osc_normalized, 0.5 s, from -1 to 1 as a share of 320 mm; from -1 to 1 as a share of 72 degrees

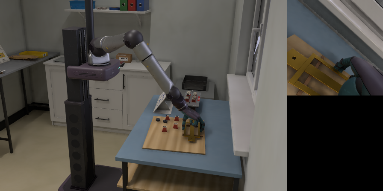R 662 -158 24, 1 0 -100, 100 7 1, 80, tips 15 -1 124, 24 94 126, 6 94 125, -9 40 61, -21 39 55. Base. Camera 750 -1660 750, -22 91 -34, 97 24 1

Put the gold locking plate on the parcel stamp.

[0.001, 0.000, 0.053, 0.000, 0.000, 0.000, -0.35, 0.000, 0.000, 0.000, 0.000, 0.000, 0.000, 0.000, 0.000, 0.000, 0.001, 0.002, -0.012, -0.001, 0.004, -0.008, 0.000, 0.000, 0.000]
